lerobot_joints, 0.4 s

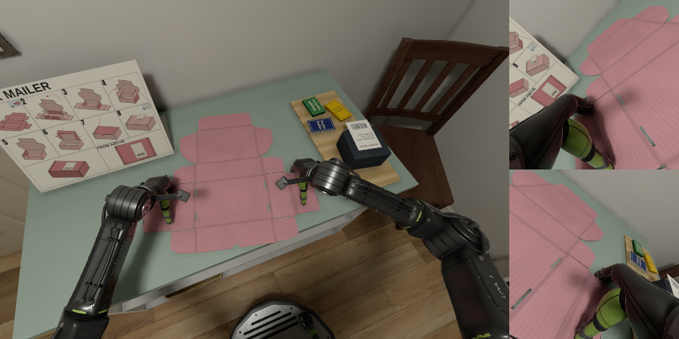R joints 51 41 -54 103 37 -87 59, 530 -215 821, -10 2 -100, 97 -21 -10, 96, tips 15 -12 123, 21 106 124, 5 107 126, -13 107 122, -28 104 102. L joints 57 28 -50 78 44 -75 23, 613 171 823, -11 3 -99, -97 21 11, 96, tips 15 12 123, 21 -106 124, 3 -108 125, -13 -107 122, -28 -104 102. Torso joints 355. Base. Camera 286 24 1471, 46 -17 -87, -35 -94 0
{"right_j1.pos": 51.3, "right_j2.pos": 41.5, "right_j3.pos": -53.6, "right_j4.pos": 103.1, "right_j5.pos": 36.6, "right_j6.pos": -87.4, "right_j7.pos": 59.0, "right_grip.pos": 100, "right_thumb_x.pos": 15.0, "right_thumb_y.pos": -12.1, "right_thumb_z.pos": 123.1, "right_index_x.pos": 21.1, "right_index_y.pos": 106.0, "right_index_z.pos": 124.1, "right_middle_x.pos": 4.9, "right_middle_y.pos": 107.5, "right_middle_z.pos": 125.8, "right_ring_x.pos": -12.5, "right_ring_y.pos": 106.7, "right_ring_z.pos": 121.6, "right_little_x.pos": -28.1, "right_little_y.pos": 104.4, "right_little_z.pos": 102.2, "left_j1.pos": 57.3, "left_j2.pos": 28.0, "left_j3.pos": -49.5, "left_j4.pos": 77.7, "left_j5.pos": 44.2, "left_j6.pos": -75.5, "left_j7.pos": 22.5, "left_grip.pos": 100, "left_thumb_x.pos": 15.0, "left_thumb_y.pos": 12.0, "left_thumb_z.pos": 123.1, "left_index_x.pos": 21.0, "left_index_y.pos": -106.0, "left_index_z.pos": 124.1, "left_middle_x.pos": 3.4, "left_middle_y.pos": -108.2, "left_middle_z.pos": 125.3, "left_ring_x.pos": -12.6, "left_ring_y.pos": -106.9, "left_ring_z.pos": 121.5, "left_little_x.pos": -28.2, "left_little_y.pos": -104.4, "left_little_z.pos": 102.2, "t1.pos": 355.2, "forward.pos": 0.0, "left.pos": 0.0, "turn_left.pos": 0.0}

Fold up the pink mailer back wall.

{"right_j1.pos": 47.0, "right_j2.pos": 46.2, "right_j3.pos": -52.8, "right_j4.pos": 113.7, "right_j5.pos": 37.4, "right_j6.pos": -89.6, "right_j7.pos": 62.0, "right_grip.pos": 100, "right_thumb_x.pos": 14.9, "right_thumb_y.pos": -12.0, "right_thumb_z.pos": 123.1, "right_index_x.pos": 21.1, "right_index_y.pos": 105.6, "right_index_z.pos": 124.3, "right_middle_x.pos": 3.9, "right_middle_y.pos": 103.0, "right_middle_z.pos": 125.7, "right_ring_x.pos": -12.6, "right_ring_y.pos": 106.7, "right_ring_z.pos": 121.6, "right_little_x.pos": -28.2, "right_little_y.pos": 104.3, "right_little_z.pos": 102.2, "left_j1.pos": 50.7, "left_j2.pos": 34.8, "left_j3.pos": -48.3, "left_j4.pos": 94.9, "left_j5.pos": 42.5, "left_j6.pos": -81.2, "left_j7.pos": 31.9, "left_grip.pos": 100, "left_thumb_x.pos": 15.0, "left_thumb_y.pos": 12.0, "left_thumb_z.pos": 123.1, "left_index_x.pos": 21.1, "left_index_y.pos": -105.6, "left_index_z.pos": 124.2, "left_middle_x.pos": 4.4, "left_middle_y.pos": -104.7, "left_middle_z.pos": 125.3, "left_ring_x.pos": -12.6, "left_ring_y.pos": -106.9, "left_ring_z.pos": 121.5, "left_little_x.pos": -28.2, "left_little_y.pos": -104.4, "left_little_z.pos": 102.2, "t1.pos": 355.1, "forward.pos": -0.1, "left.pos": -0.2, "turn_left.pos": 0.0}
